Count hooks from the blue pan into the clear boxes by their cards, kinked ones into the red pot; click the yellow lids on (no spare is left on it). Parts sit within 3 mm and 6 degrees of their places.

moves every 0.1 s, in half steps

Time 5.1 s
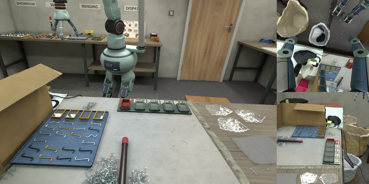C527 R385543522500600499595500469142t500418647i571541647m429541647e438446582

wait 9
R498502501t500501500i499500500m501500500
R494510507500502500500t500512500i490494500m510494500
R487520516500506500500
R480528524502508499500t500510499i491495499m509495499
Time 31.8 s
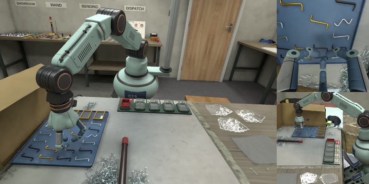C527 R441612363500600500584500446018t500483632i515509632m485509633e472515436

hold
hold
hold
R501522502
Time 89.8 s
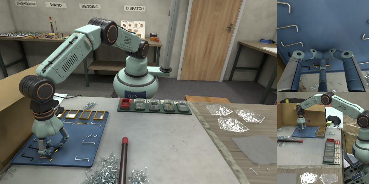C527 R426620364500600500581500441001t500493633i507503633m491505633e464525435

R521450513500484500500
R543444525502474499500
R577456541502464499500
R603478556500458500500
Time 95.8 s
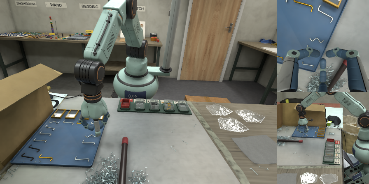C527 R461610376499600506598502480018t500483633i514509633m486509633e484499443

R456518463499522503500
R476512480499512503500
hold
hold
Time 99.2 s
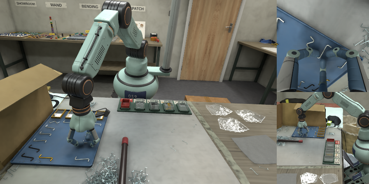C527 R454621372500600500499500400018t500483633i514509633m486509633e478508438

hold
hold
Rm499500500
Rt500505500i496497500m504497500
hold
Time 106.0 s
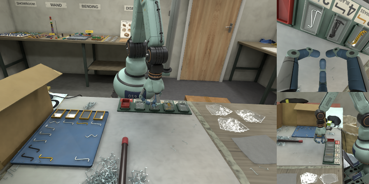C527 R518606423501600505598501480018t500483632i515508632m485508632e505474471

R382504459503520503500
R381504457503522503500
R379502456503522503500
R382504459503520503500
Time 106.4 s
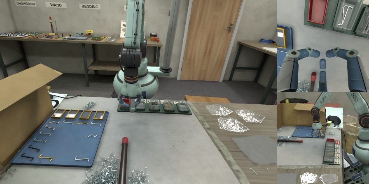C527 R496607415501600508594502466018t500483632i515508632m485508632e497478465

R381506457502520504500
R384510458502522504500
R392516462503520503500
R405522467503516503500
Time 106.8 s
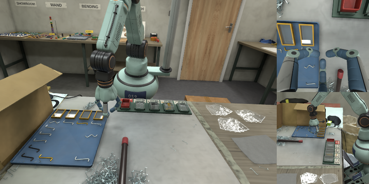C527 R467609405502599510587504451018t500483632i515508632m485508632e487485456

R428524474502514504500
R453518483502510504500
R475512491
hold
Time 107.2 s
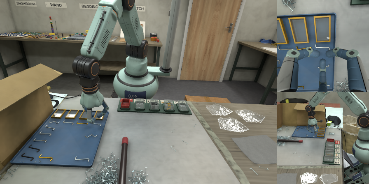C527 R456613401501599512583506444018t500483632i515508632m485508632e481491451

hold
hold
hold
hold
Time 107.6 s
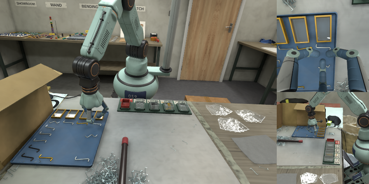C527 R456613401501599512583506445018t500483632i515508632m485508632e481491451

R501520502
R501540506
R502544510
R502538510
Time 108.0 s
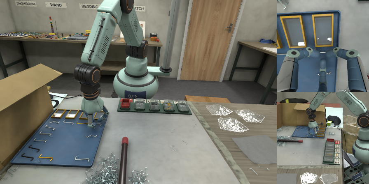C527 R456620402501599512583506445018t500483632i515508632m485508632e480494449

R501522506
hold
Rm500500501
hold
Rt500505500i496498500m503498501
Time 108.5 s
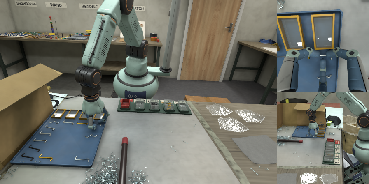C527 R456622403501599512583506445018t500483632i515508632m486508632e480495448

R500502500m504498501
Ri496498500
Rt500504500i496497500m504498500
Rt500504500i496498500m504498500
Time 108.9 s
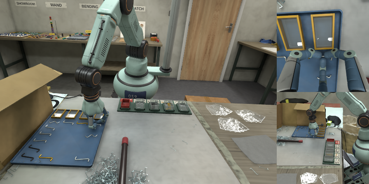C527 R456622403501599512583506445008t500488632i511506633m490506632e480495448

Rt500504500i496497500
Rt500504500i495498500m499500501
Rt500505500i495498500
R500502500t500501499i498500499m501499500
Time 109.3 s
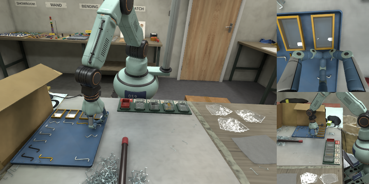C527 R456622403501599512583506445002t500492634i507504634m490506633e480495448

Rt500502497i496498496m504497497
Rt500504496i494497494m507496495
Rt500505496i493496494m508496495
hold
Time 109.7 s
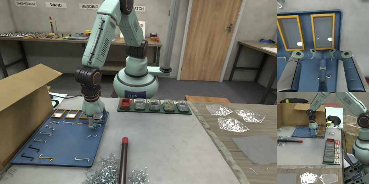C527 R456622403501599512583506445002t500492633i507503633m491505632e480495448

hold
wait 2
R502488499500496500500
R506470499499492498500
R527450502499482498500
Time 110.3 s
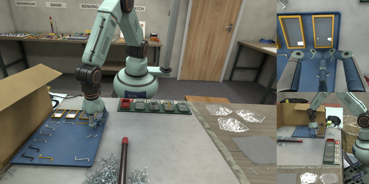C527 R457619402501599511585505447002t500492633i507503633m491505632e480493449

R551440506497468499500
R587456515497456497500
R619478523498450496500
R628490525498450496500
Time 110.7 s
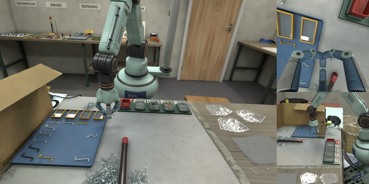C527 R475610406499600509597503475002t500492633i507503633m491505632e490484457

R631494526498448496500
R634494527498448496500
R632494528498450496500
R636494527498448494500
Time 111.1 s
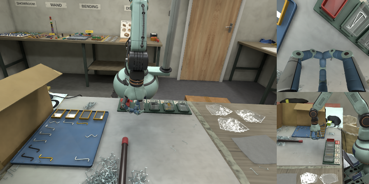C527 R503608412497600507599502514002t500492633i507503633m491505632e502479463

R633494525498448494500
R630494524498450494500
R633496525498450496500
R632496528498450496500
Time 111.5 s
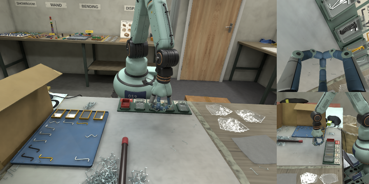C527 R532607418497600504586501550002t500492633i507503633m491505632e512478466

R631496535498448494500
R616498552498446494500
R605502572498446494500
R578510584498452494500
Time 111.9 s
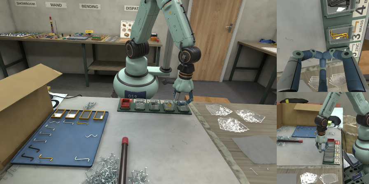C527 R559607430498600501559500580001t500492633i507503633m491505632e521478470

R546518582500462496500
R523528553501478497500
R509534520
R502522504502498499500
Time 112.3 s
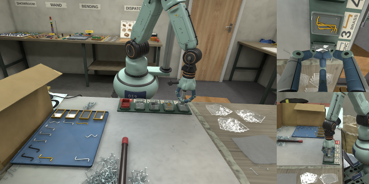C527 R565612441500600500544500590001t500492633i507503633m491505632e526478471

hold
hold
R500500500
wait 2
Ri493497494
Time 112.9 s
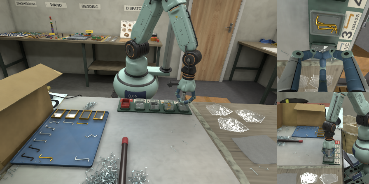C527 R565613442500600501543499590001t500492633i507503633m491505632e526479471

Rt500502498i496499496m505498497
Rt500496499i503502498m499501499
Rt500492500i507505500m495503500
Rt500491501i508506501m494504501
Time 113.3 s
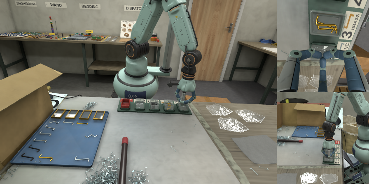C527 R565613442500600501543499590006t500488632i509505631m490506631e526479471

hold
Rt500498500i502502500
Rm499500500
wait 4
R500498500
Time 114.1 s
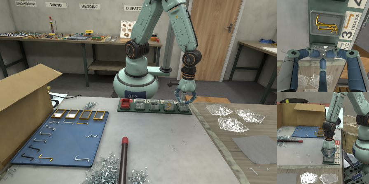C527 R565613442500600501543499590018t500483633i514509632m485508632e526479471

R497480499
R490462498500504500500
R456464489498516501500
R416476477499528503500
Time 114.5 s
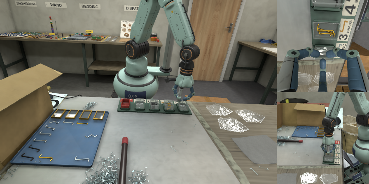C527 R559607440500600500550500586018t500483633i514509632m485508632e521475474

R388490468501538502500
R374498465501544502500
R367502464501546502500
R369502465500544504500
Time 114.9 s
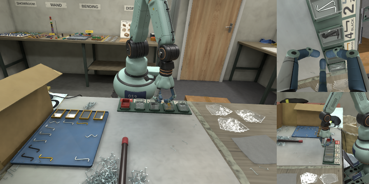C527 R531606432500600501575500566018t500483633i514509632m485508632e510472476

R369502465500544504500
R369502463500544504500
R366502462500544504500
R369504465502544504500
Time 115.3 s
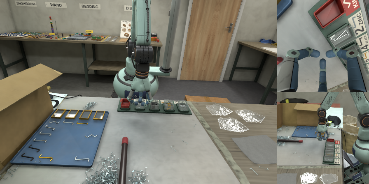C527 R502606424499600502593501538018t500483633i514509632m485508632e502473474

R369504463502546506500
R369504463501544506500
R369502463500544504500
R369502463500544504500
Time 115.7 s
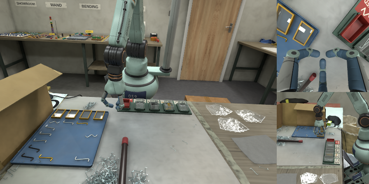C527 R477607417498600503600502509018t500483633i514509632m485508632e493477467

R369504463500544504500
R368504461500546504500
R366506462501546506500
R369512465502544506500
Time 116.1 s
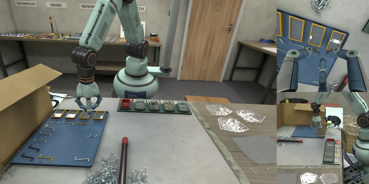C527 R449607409497600505597504475018t500483633i514509632m485508632e481484460

R384520467502540504500
R403526472499534503500
R430524478499526503500
R455518487499516503500
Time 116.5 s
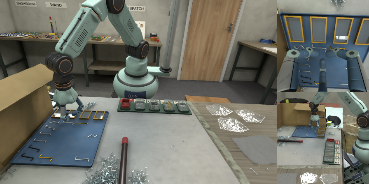C527 R427612403498600506587505451018t500483633i514509632m485508632e469494453

R480510493499508503500
hold
R500500500
hold
hold
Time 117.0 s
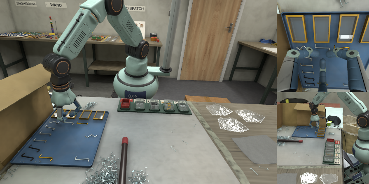C527 R425613402497600506585506448018t500483633i514509632m485508632e468496452

R501520502
R500540504500498500500
R498544505
R499536507
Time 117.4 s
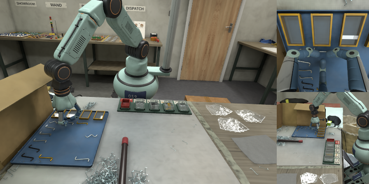C527 R424620403497600506586506449018t500483633i514509632m485508632e466499450

R501520506
hold
Ri502500502
Rt500500501
Ri503500503
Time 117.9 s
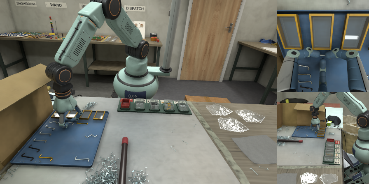C527 R425622403497600506586506449017t500483633i513508631m485508632e466499449

hold
R498502501i504500504
hold
R500502500
Ri505500504
hold
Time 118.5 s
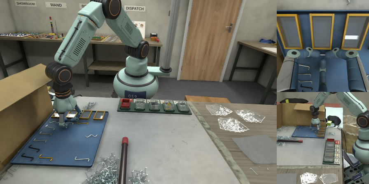C527 R424622403497600506586506449017t500483633i513508632m485508632e466499449

Rt500506499i499498503m504498500
Ri497498501
Ri497498501m504498500
Rt500505500i497498501m504498500
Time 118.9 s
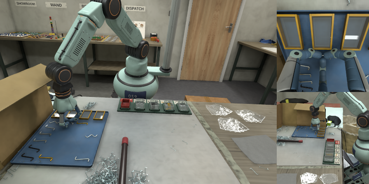C527 R424622403497600506586506449007t500488632i509505631m489506633e466499449

Ri497498501m504498500
Rt500499500m504498500
Ri497498502m501500500
hold
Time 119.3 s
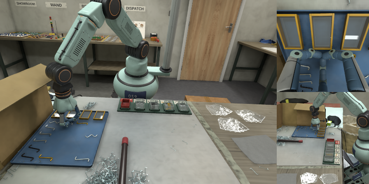C527 R424622403497600506586506449002t500489633i506503631m491505633e466499449

Rt500502499i501501500m502499498
Rt500505498i499500498m505497496
Rt500507497i497498497m508495494
Ri496498497m508495494
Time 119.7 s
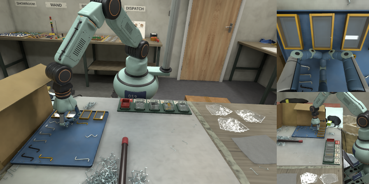C527 R424622403497600506586506449001t500490632i505503630m491506633e465499449

hold
hold
R500494500
R500486500
R501484497
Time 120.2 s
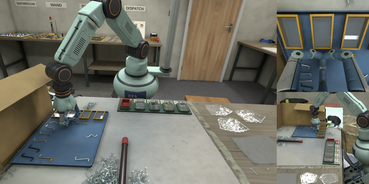C527 R424620403497600506586506449000t500492632i505503631m493504631e466499450

R501484497i495497497m507497496
R500490500t500504501i498499502m503499501
hold
Rt500501500i500500501m501500500
